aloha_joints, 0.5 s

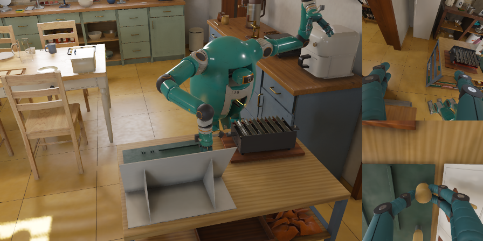R joints 72 79 -60 73 93 -86 24, 514 -480 69, 0 0 -100, 97 -22 0, 22, tips 0 -20 145, 12 20 147, -12 19 146. L joints 4 85 82 117 -67 108 -63, 270 421 430, 72 -25 -65, -23 -97 12, 126, tips 0 75 145, 12 -74 147, -12 -74 147. Torso joints 470. Base. Camera 1475 -1102 940, -76 40 -51, 48 88 -3
[0.071, 1.481, 1.439, 2.049, -1.165, 1.894, -1.106, 1.00, 0.000, 0.075, 0.145, 0.012, -0.074, 0.147, -0.012, -0.074, 0.147, 1.254, 1.372, -1.045, 1.282, 1.615, -1.504, 0.423, 0.18, 0.000, -0.020, 0.145, 0.012, 0.020, 0.147, -0.012, 0.019, 0.146, 0.470, 0.000, 0.000, 0.000]

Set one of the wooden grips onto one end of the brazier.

[0.071, 1.482, 1.438, 2.049, -1.165, 1.893, -1.106, 1.00, 0.000, 0.075, 0.145, 0.012, -0.074, 0.147, -0.012, -0.074, 0.147, 1.327, 1.396, -1.012, 1.276, 1.626, -1.610, 0.419, 0.06, 0.000, -0.004, 0.139, 0.012, 0.005, 0.142, -0.012, 0.007, 0.142, 0.470, 0.000, 0.000, -0.001]
